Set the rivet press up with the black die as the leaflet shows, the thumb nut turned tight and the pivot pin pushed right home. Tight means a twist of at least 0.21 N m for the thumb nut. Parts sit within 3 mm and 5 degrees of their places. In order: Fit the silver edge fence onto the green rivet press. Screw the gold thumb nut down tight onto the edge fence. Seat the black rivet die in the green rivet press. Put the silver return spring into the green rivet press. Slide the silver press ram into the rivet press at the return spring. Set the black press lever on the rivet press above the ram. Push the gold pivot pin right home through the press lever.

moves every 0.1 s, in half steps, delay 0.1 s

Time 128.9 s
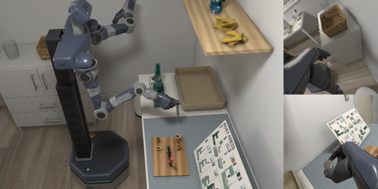C541 R544782561579553530543486411014t514526624i515565625m507545563r490543556l478541551e427803562 L449767792505599513597493521096t515512623i521394624m504394625r487393622l472396602e470734715

R478468595494506500500
R476466595494506500500
R472466592496506502500
R470466592496504504500
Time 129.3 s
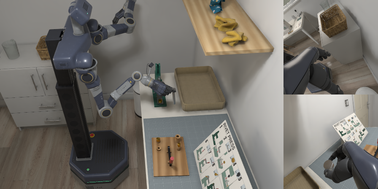C541 R539775582580555524539483409014t514526624i515565625m507545563r490543556l478541551e434802565 L449767792505599513597493521096t515512623i521394624m504394625r487393622l472396602e470734715

R468468590498500504500e553484523
R466468590500498506500
R465468588504496506500
R465468588508492506500
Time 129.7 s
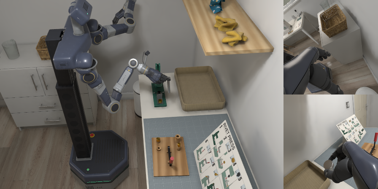C541 R532768602578557524540484410014t514526624i515565625m507545563r490543556l478541551e444798571 L449767792505599513597493521096t515512623i521394624m504394625r487393622l472396602e470735715

R465470588510488507500
R465472586512486505500
R467478578512486505500
R472484568512486505500
